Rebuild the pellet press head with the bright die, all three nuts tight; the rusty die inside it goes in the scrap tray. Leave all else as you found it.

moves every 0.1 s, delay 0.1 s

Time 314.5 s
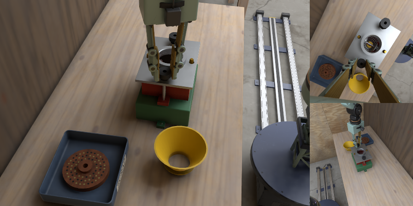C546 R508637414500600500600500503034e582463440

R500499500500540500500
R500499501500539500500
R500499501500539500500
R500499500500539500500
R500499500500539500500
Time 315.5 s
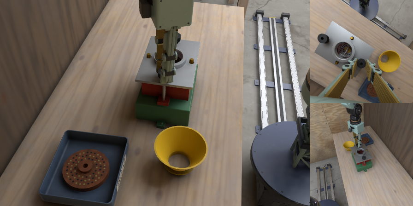C546 R508637414500600500509500400034e582464439

R500499500500540500500
R500499500500539500500
R500499500500539500500
R500499500500539500500
R500499500500540500500
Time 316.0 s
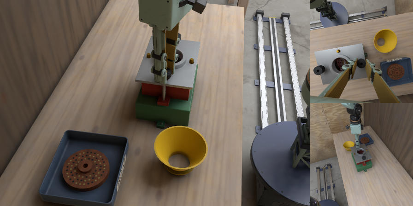C546 R508637414500600500438500421034e581464439

R500499500500539500500
R500499500500539500500
R500499500500539500500
R500499500500540500500
R500499500500540500500
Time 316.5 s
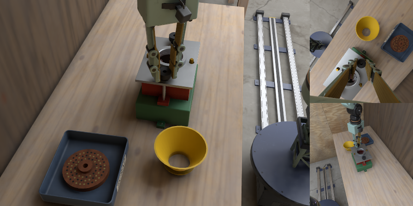C546 R508637414500600500401500485034e581464440

R500499500500539500500
R500499500500539500500
R500499500500539500500
R500499500500539500500
R500499500500539500500
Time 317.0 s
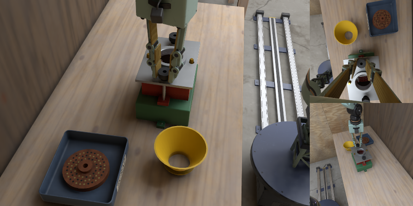C546 R509637414500600500418500557034e581464440

R500499500500539500500
R500499500500531500500
R500499500500515500500
hold
hold
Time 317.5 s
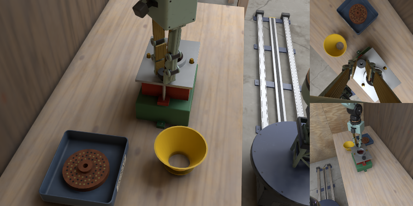C546 R509637414500600500449500586034e581464440

hold
hold
R500498500
hold
hold
R500497500500500500510
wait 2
R500498500
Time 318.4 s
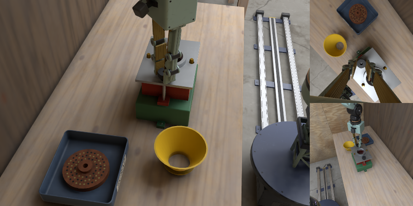C546 R508637414500600500449500586042e582463440

hold
hold
R500500500500491500500
R500500500500475500500
R500500500500463500500
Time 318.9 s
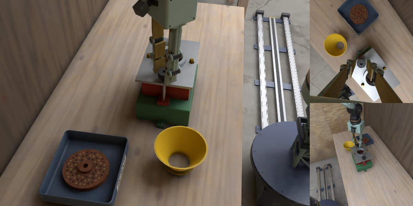C546 R508637414500600500440500580044e582463440

R500500500500460500500
R500500500500461500500
R500500500500461500500
R500500500500461500500
R500500500500461500500
